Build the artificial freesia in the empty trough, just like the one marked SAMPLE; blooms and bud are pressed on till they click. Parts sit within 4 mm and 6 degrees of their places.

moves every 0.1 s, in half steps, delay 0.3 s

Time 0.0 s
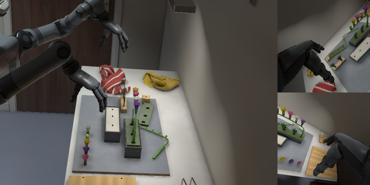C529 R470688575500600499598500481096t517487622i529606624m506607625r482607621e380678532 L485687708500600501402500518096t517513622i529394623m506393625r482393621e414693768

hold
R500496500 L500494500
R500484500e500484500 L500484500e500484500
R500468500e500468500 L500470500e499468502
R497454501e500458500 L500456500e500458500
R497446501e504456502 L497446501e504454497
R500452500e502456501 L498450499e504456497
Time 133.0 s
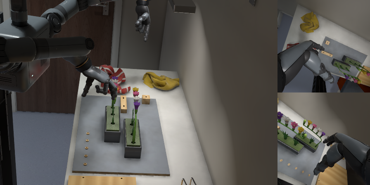C529 R478695602501600502600499505096t516488622i529603624m506606625r487540567e402626530 L518673732475552419465417457070t517512622i529395624m506456575r487459566e436653768

hold
hold
hold
hold
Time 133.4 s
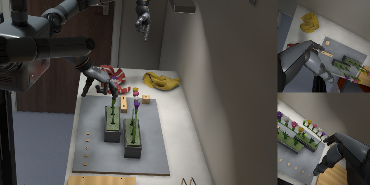C529 R478695603500600501600499505096t516487622i529607623m506607625r487540567e403626530 L518673732475552419465417457070t517512622i529395624m506456575r487459566e436653768

hold
hold
hold
hold
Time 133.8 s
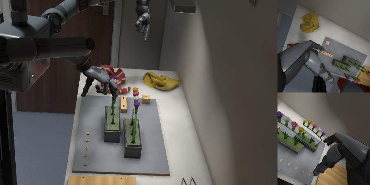C529 R478695603500600501600499505096t516487622i529607623m506607625r487540567e403626530 L518673732475552419465417457070t517512622i529395624m506456575r487459566e436653768

hold
hold
hold
hold
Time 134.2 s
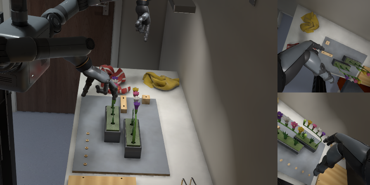C529 R478695603500600501600499505096t516487622i529607623m506607625r487540567e403626530 L518673732475552419465417457070t517512622i529395624m506456575r487459566e436653768

done
